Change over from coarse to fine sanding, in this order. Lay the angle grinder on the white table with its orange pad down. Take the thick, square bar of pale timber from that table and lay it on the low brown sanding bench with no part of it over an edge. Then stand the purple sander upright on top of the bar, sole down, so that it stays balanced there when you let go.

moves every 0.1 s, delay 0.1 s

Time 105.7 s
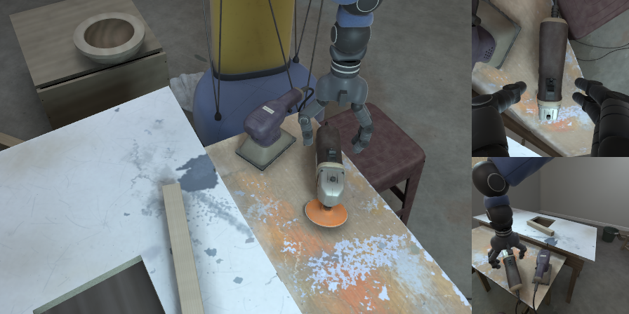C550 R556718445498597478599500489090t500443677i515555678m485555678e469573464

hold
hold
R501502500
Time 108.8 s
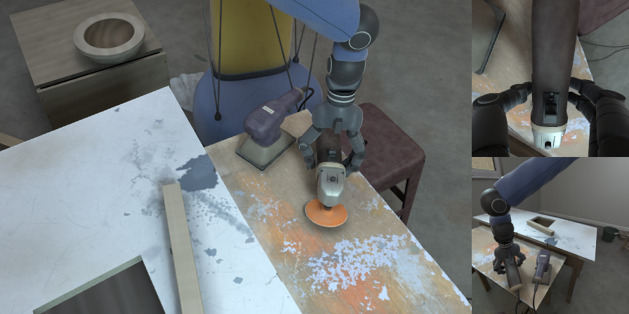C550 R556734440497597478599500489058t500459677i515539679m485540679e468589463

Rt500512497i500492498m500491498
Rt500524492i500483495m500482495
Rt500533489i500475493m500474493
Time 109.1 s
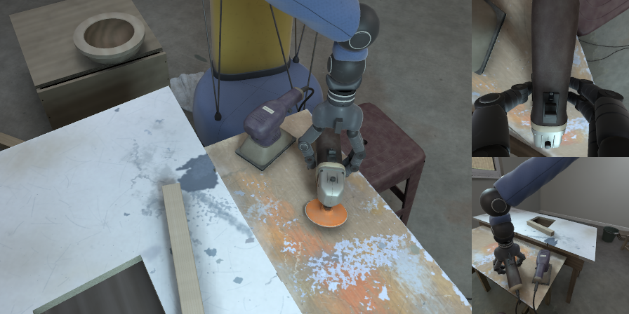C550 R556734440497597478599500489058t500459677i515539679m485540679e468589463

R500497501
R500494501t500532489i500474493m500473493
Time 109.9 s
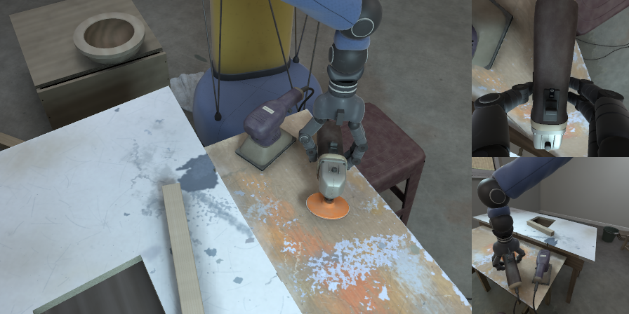C550 R556723440498597478599500489056t500461676i515539678m485540678e465580463

R500469502e497484502
R501477500e499490501
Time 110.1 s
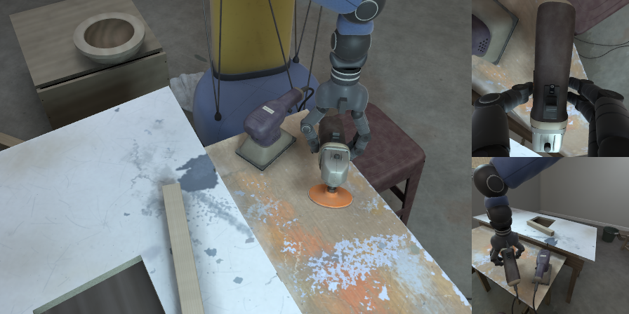C550 R555716441497597478599500488057t500460676i515539679m485540678e464576464

R501489500e500494501
R500493501e501499500
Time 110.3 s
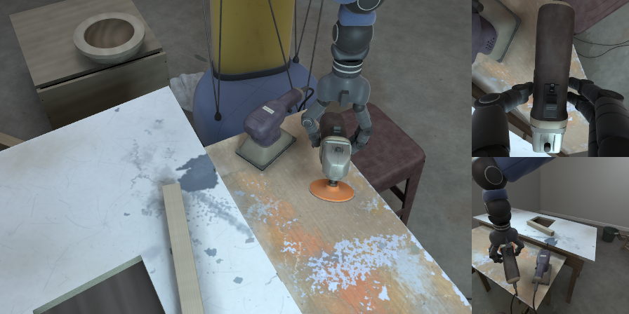C550 R556713440498597478599500488057t500460676i515539679m485540678e464575464

Re501500500
hold
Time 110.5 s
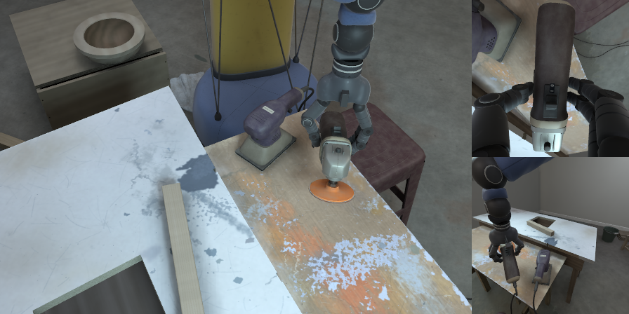C550 R555713440497598478599500488057t500460676i515539679m485540678e464575464

hold
hold
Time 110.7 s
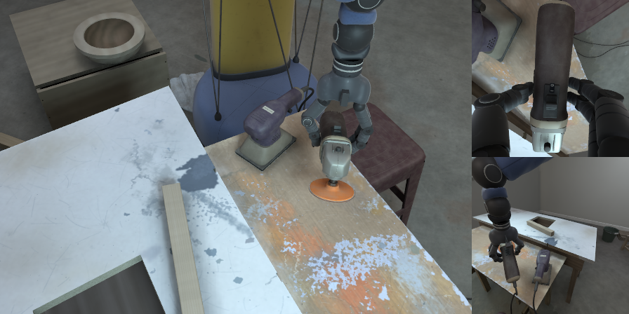C550 R555713440497597478599500488057t500460676i515539679m485540678e464575464

hold
R499492499500501500500
R496489496500503500500
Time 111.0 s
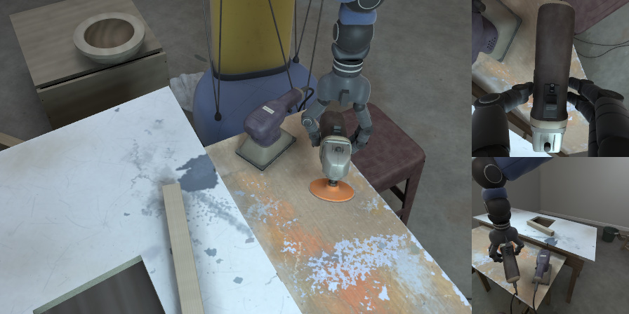C550 R555713440497597478599500488057t500460676i515539679m485540678e464575464

R492484491500508500500
R488479486500512500500
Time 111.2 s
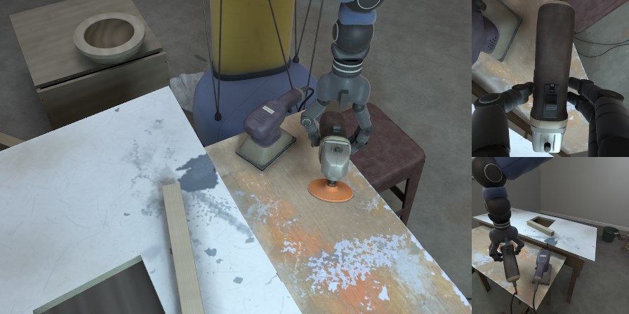C550 R554712439497598478599500485057t500461676i515539679m485540678e463574464

R484474481499515500500e493491502
R481472478499517501500e493490502
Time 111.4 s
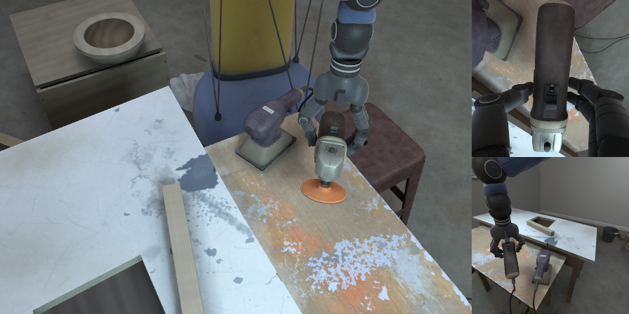C550 R551708435495598479597500475057t500461676i515539679m485540678e460572464

R480471476500519501500e492490502
R478471477500520500500e492491502
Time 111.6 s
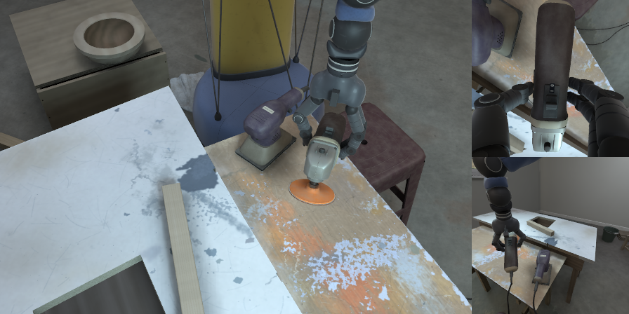C550 R547703430492597479593500463057t500460676i515539679m485540678e458570465

R475474479500519500500e489494502
R470476482500519500500e486496502
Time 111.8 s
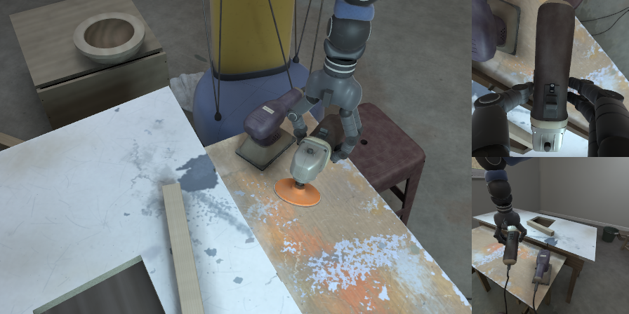C550 R542699425489598481586500449057t500460676i515539679m485540679e455568465

R465479488501519500500e482494503
R459484492501519500500e480483506
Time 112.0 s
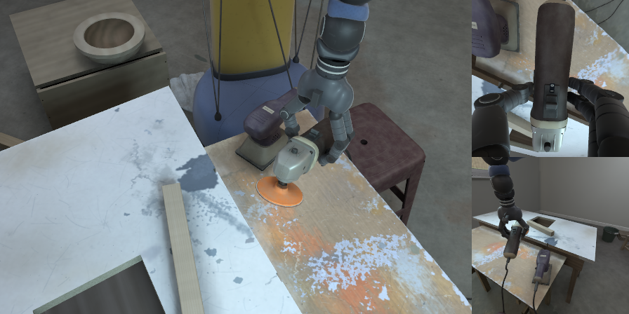C550 R535695421487598483578500438057t500461676i515539679m485540679e450567466

R452489498501519499500e471484508
R448492502501519499500e460494509
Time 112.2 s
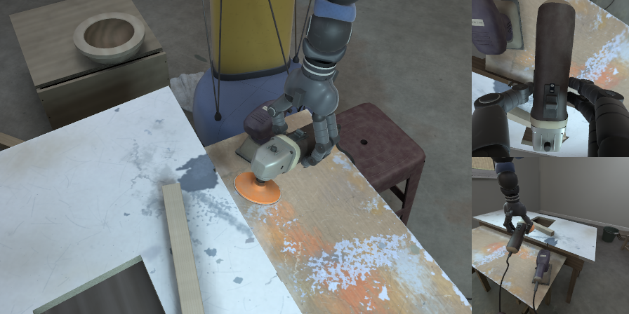C550 R526694420485598487569500427057t500461676i515539679m485540679e444563468

R444495506501518499500e453504510
R444496506501517499500e454506511
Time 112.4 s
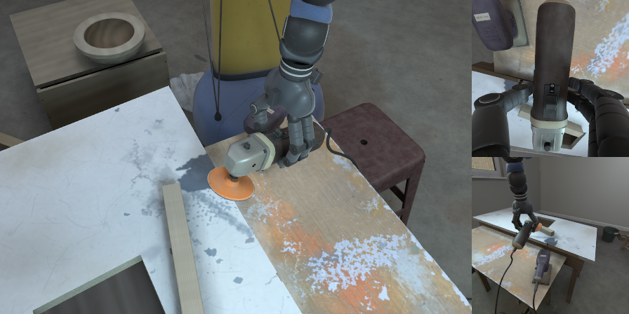C550 R514693420485598490558500418057t500461676i515539679m485540679e434564470

R444496506501517498500e454507513
R445496507501518498500e452506516
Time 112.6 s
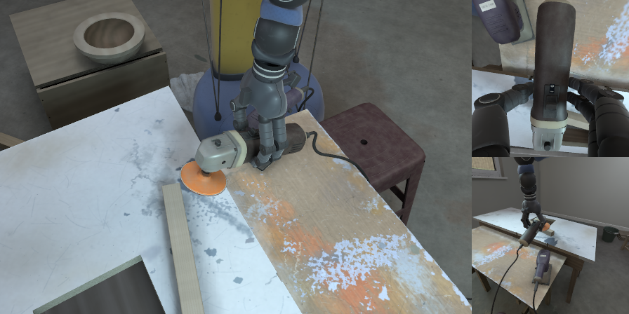C550 R502694421486599492547500412057t500461676i515539679m485540679e423565473

R445496508501518498500e453506518
R444495507501518498500e456506519
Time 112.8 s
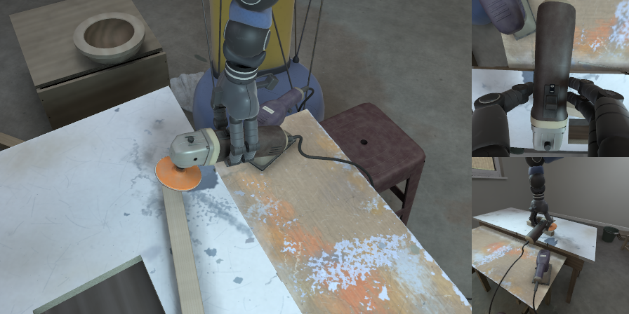C550 R490695423487599495535500406057t500461676i515539679m485540679e412566477

R445496507501517499500e456508521
R445499506500516499500e458509522
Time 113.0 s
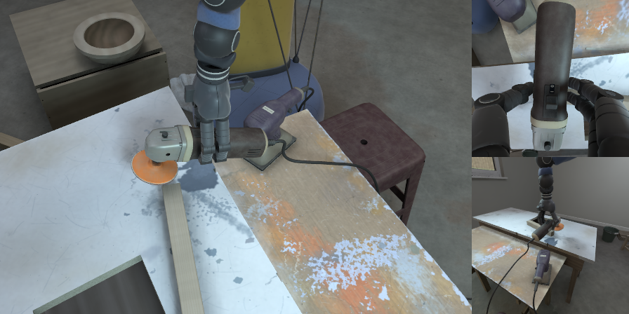C550 R478695424489599498522500402057t500461676i515539679m485540679e402567482

R446505505500513499500e462511521
R447510503500510499500e466513520
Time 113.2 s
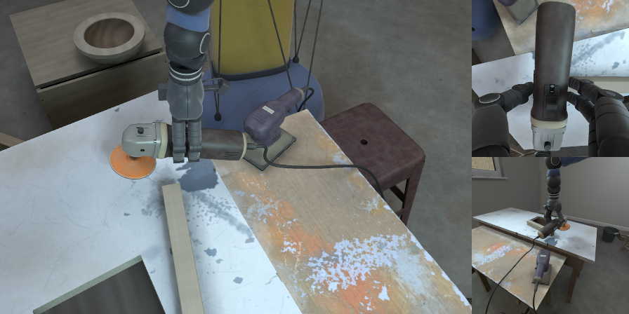C550 R466696425490600499511500401057t500461676i515539679m485540679e392569487

R453516502e471520517
R459518501499502501500e478522513
